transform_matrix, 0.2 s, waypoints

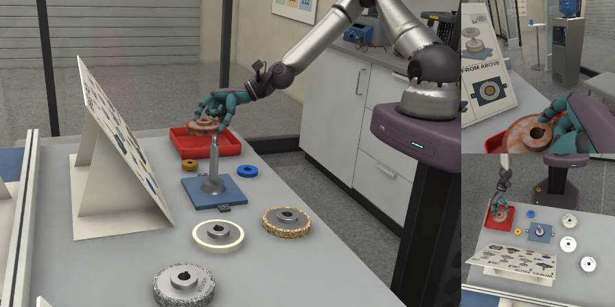R 490 -333 83, 61 28 -74, 57 -81 15, 45, tips 14 6 125, 14 87 125, 6 45 63, -10 42 56, -22 42 51. Base. Camera 935 792 504, -38 -84 -39, -92 40 5
matrix: 0.556 0.570 0.605 0.490 0.517 -0.807 0.284 -0.333 0.650 0.155 -0.744 0.083; gripper: 0.045; thumb: 0.014 0.006 0.125; index: 0.014 0.087 0.125; middle: 0.006 0.045 0.063; ring: -0.010 0.042 0.056; little: -0.022 0.042 0.051
base: 0.000 0.000 0.000

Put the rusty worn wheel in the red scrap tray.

matrix: 0.562 0.559 0.610 0.485 0.513 -0.814 0.273 -0.346 0.649 0.159 -0.744 0.073; gripper: 0.030; thumb: 0.017 0.036 0.121; index: 0.018 0.056 0.121; middle: 0.006 0.044 0.063; little: -0.021 0.041 0.051
